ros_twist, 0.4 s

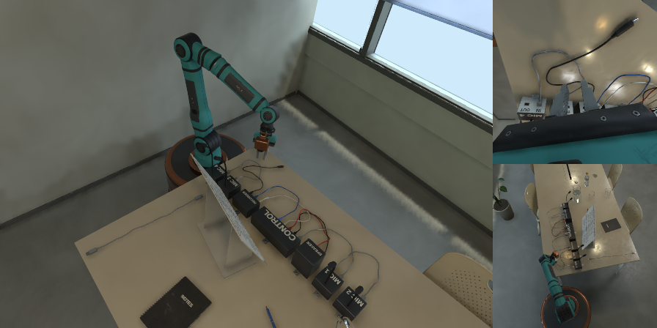R 402 287 836, 39 -15 -91, 36 93 0, 24. Base. Camera 1540 55 1929, -70 10 -71, 7 100 7

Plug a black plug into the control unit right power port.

twist: {linear: {x: 0.005, y: 0.042, z: 0.018}, angular: {x: -0.01, y: -0.06, z: 1.03}}
gripper: {position: 0.024}
cmd_vel: {linear: {x: 0.000, y: 0.000}, angular: {z: 0.000}}
